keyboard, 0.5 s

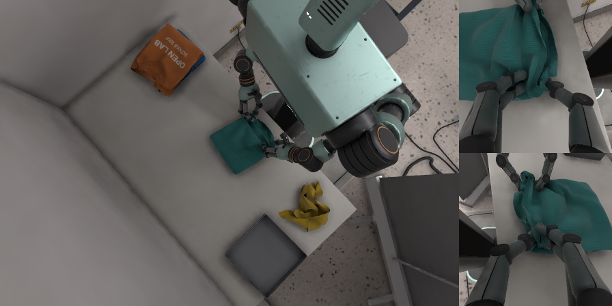R 99 1284 283, 18 67 -72, -84 -28 -47, 0, tips 0 -4 144, 12 7 147, -12 12 145. L 170 1299 170, -47 82 33, 83 30 47, 25, tips 0 20 145, 12 -22 147, -12 -21 147. Base. Camera 1322, 0 99 10, 100 0 0

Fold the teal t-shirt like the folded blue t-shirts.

L> a5 s2 k3 j6 x17 thumb 0 -7 0 index 0 7 0 middle 0 6 0
